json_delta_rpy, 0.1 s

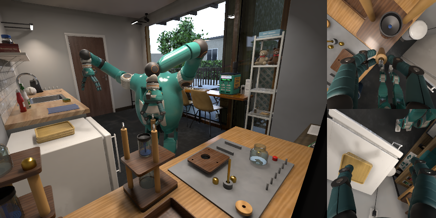R 249 -421 1157, 0 -1 -100, 0 100 -1, 126, tips 0 -75 146, 12 74 147, -12 74 147. L 547 179 1056, 22 4 -97, 8 -100 -2, 25, tips 0 22 145, 12 -20 147, -12 -19 146. Base. Camera 1179 444 1315, -91 -31 -28, -31 95 -5

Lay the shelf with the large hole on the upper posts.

{"left": {"grip": 0.25, "thumb": {"thumb_x": 0.0, "thumb_y": 0.9, "thumb_z": 0.1}}}
